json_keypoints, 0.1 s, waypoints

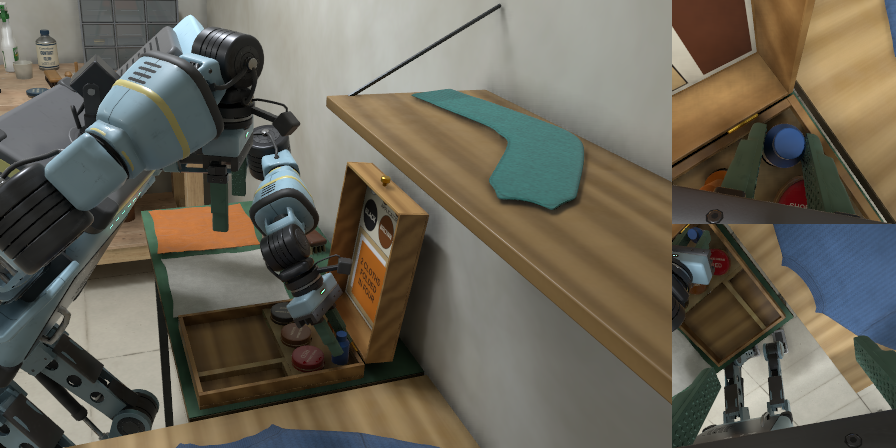R 432 -249 399, 0 0 -100, 0 -100 0, 110. L 601 -93 59, 54 -20 -81, -35 -94 0, 30. Base. Camera 621 -1094 799, -4 90 -44, 100 7 6
{"right": {"points": [431.6, -249.1, 519.1, 431.9, -183.7, 399.3, 432.0, -313.7, 398.9]}, "left": {"points": [535.6, -68.4, 156.3, 592.1, -116.0, 58.6, 609.5, -69.2, 58.6]}, "base": [0.0, 0.0, 0.000]}

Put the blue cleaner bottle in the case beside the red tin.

{"right": {"points": [431.8, -249.1, 519.0, 432.1, -183.7, 399.2, 432.1, -313.7, 398.8]}, "left": {"points": [535.5, -68.6, 150.9, 592.6, -114.9, 53.2, 609.0, -70.7, 53.2]}, "base": [0.9, -0.3, -0.001]}
